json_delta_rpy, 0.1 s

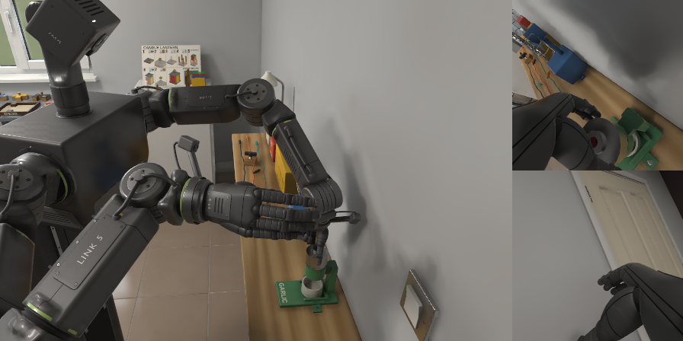R 541 -183 500, 80 54 -24, 60 -71 38, 81, tips 13 -10 103, 18 89 104, 3 90 105, -11 90 102, -24 88 86. L 572 123 139, 5 -30 -95, 18 -93 31, 67, tips 13 1 104, 20 -79 106, 5 -79 105, -9 -34 56, -18 -33 50. Base. Camera 597 -603 791, -22 84 -50, 97 26 1

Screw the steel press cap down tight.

{"left": {"grip": 0.71}}
